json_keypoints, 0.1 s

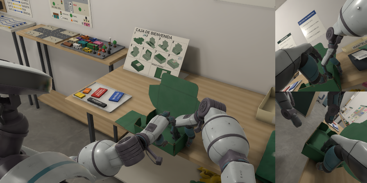R 804 -155 32, 7 -1 -100, 10 100 -1, 36, tips 21 31 153, 30 86 155, 5 87 155. L 691 -138 148, 70 0 -72, -71 -10 -70, 62, tips 22 -17 153, 30 -99 155, 6 -99 154. Base. Camera -97 -578 898, 68 51 -52, 60 -80 -1
{"right": {"points": [795.6, -153.0, 151.8, 800.8, -182.2, 32.2, 806.2, -126.9, 31.9], "thumb": [21.0, 30.7, 153.5], "index": [29.7, 86.3, 154.7], "middle": [5.5, 87.0, 154.8]}, "left": {"points": [606.7, -137.6, 234.2, 661.4, -141.9, 119.8, 719.9, -133.5, 177.0], "thumb": [21.7, -16.5, 153.4], "index": [29.7, -99.1, 154.5], "middle": [6.0, -99.2, 154.4]}, "base": [0.0, 0.0, 0.000]}

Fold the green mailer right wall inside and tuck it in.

{"right": {"points": [795.6, -153.0, 151.6, 800.8, -182.0, 32.1, 806.2, -127.1, 31.7], "thumb": [21.2, 30.4, 153.5], "index": [29.7, 85.3, 154.7], "middle": [5.3, 86.4, 154.7]}, "left": {"points": [606.9, -137.6, 234.0, 661.6, -141.9, 119.6, 720.0, -133.5, 176.8], "thumb": [21.6, -16.6, 153.4], "index": [29.7, -98.6, 154.7], "middle": [6.0, -98.9, 154.4]}, "base": [0.0, 0.1, 0.000]}
